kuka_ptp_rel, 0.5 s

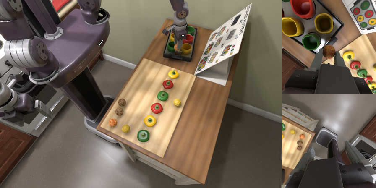R joints 61 -17 29 135 0 32 -13, 158 -361 316, 1 -1 -100, -74 -67 0, 94. L joints 26 41 30 81 -1 24 15, 452 383 138, 5 4 -100, 64 -77 0, 37. Torso joints 885. Base. Camera 628 -365 846, -27 42 -86, 89 45 -6

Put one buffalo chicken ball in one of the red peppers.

L: PTP_REL {A1 10.97, A2 15.64, A3 -10.19, A4 -19.18, A5 2.26, A6 13.62, A7 -13.02}
L: GRIP(32.9)
